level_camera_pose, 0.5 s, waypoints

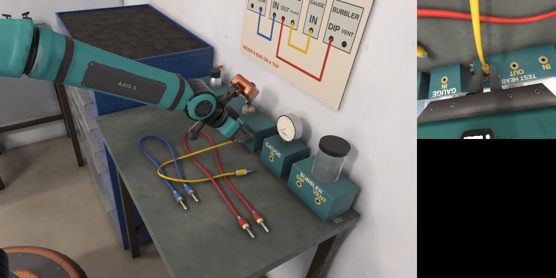R 118 556 774, 60 73 34, -50 0 87, 14. Camera 606, 2 59 80, 100 -4 0
R530639443560573534450500587014

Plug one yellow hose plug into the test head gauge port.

R532639445561572534451500587000
